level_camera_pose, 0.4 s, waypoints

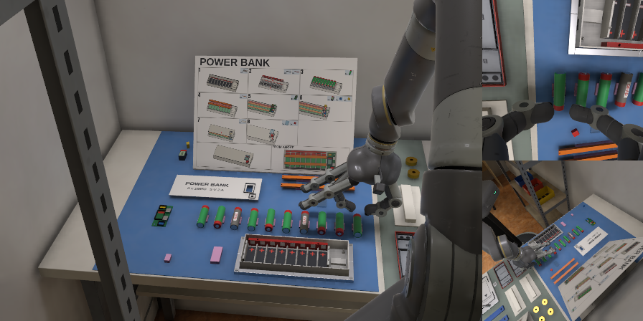R 223 814 954, -17 98 3, -97 -17 15, 19, tips 0 -23 158, 30 124 157, 0 19 160, -30 124 157. Base. Camera 860, -3 57 82, 100 5 0
R556704488483598503403483515019t500500500i500500500m500500500r500500500 B500500500

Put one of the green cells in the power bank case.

R556704489483598503403483515017t500501499i500501500 B499500500
